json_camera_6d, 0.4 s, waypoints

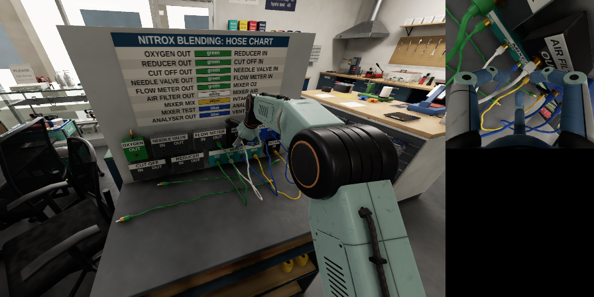R 95 -28 763, -10 47 88, 75 -54 38, 37, tips 0 -26 133, 23 13 132, -23 13 133. Base. Head -17 32. Camera 562, 0 -85 -53
{"arm": {"position": [0.095, -0.028, 0.763], "rotation": [-0.654, -0.694, 0.302, 0.751, -0.543, 0.377], "gripper": 0.037, "thumb": [0.000, -0.026, 0.133], "index": [0.023, 0.013, 0.132], "middle": [-0.023, 0.013, 0.133]}, "base": [0.000, 0.000, 0.000], "head": [-0.303, 0.553]}

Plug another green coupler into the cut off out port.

{"arm": {"position": [0.100, -0.050, 0.710], "rotation": [-0.659, -0.691, 0.298, 0.746, -0.546, 0.382], "gripper": 0.037, "thumb": [0.000, -0.026, 0.133], "index": [0.023, 0.013, 0.133], "middle": [-0.023, 0.013, 0.133]}, "base": [0.000, 0.000, 0.000], "head": [-0.302, 0.553]}
